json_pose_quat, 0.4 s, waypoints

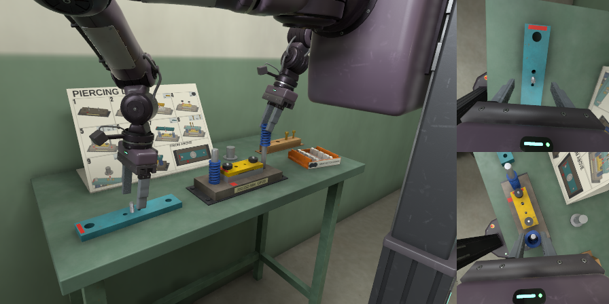R 365 -77 170, 14 34 -93, 93 -37 0, 31. L 405 347 58, 1 14 -99, 100 -7 0, 76. Base. Camera -177 614 391, 67 -66 -34, -69 -72 4
{"right": {"position": [0.365, -0.077, 0.170], "rotation": [0.105, -0.811, -0.553, -0.157], "gripper": 0.031}, "left": {"position": [0.405, 0.347, 0.058], "rotation": [0.048, -0.731, -0.679, -0.052], "gripper": 0.076}, "base": [0.000, 0.000, 0.000]}

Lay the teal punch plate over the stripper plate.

{"right": {"position": [0.365, -0.076, 0.132], "rotation": [0.105, -0.811, -0.553, -0.158], "gripper": 0.000}, "left": {"position": [0.405, 0.348, 0.057], "gripper": 0.070}}
